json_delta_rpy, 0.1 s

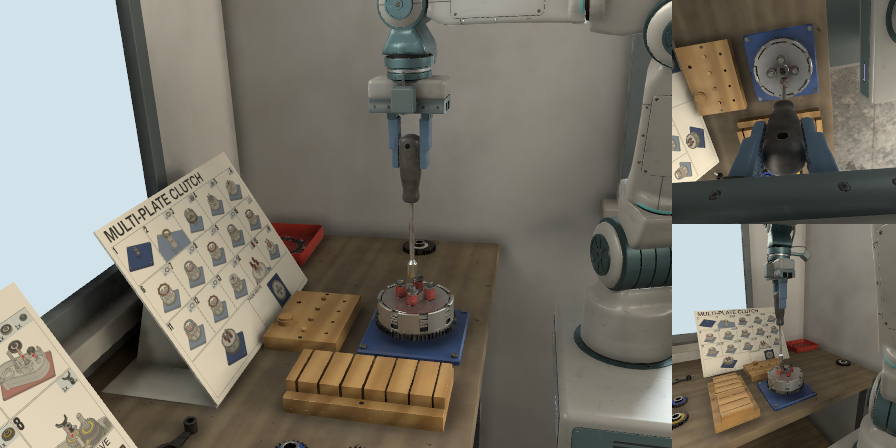R 398 83 1129, 0 0 -100, -100 8 0, 31. Base. Camera 230 1056 1402, 27 -90 -35, -96 -26 -6

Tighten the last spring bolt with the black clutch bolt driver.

{"arm": {"position": {"x": 0.1, "y": -3.6, "z": -0.1}, "rotation": {"roll": 0.0, "pitch": 0.0, "yaw": 12.4}, "grip": 0.19}}
